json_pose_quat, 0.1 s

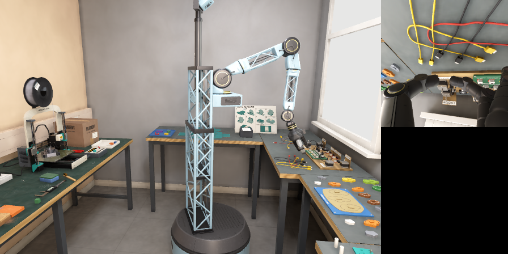R 581 -258 83, 35 -33 -88, 54 83 -10, 21, tips 0 -23 158, 30 125 157, 0 21 160, -30 125 157. Base. Camera -506 -1774 635, 19 96 -21, 98 -19 0
{"arm": {"position": [0.581, -0.258, 0.083], "rotation": [0.218, 0.264, 0.932, -0.115], "gripper": 0.021, "thumb": [0.000, -0.023, 0.158], "index": [0.030, 0.125, 0.157], "middle": [0.000, 0.021, 0.160], "ring": [-0.030, 0.125, 0.157]}, "base": [0.000, 0.000, 0.000]}

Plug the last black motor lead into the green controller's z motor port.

{"arm": {"position": [0.570, -0.268, 0.077], "rotation": [0.186, 0.383, 0.904, -0.049], "index": [0.030, 0.126, 0.156]}}
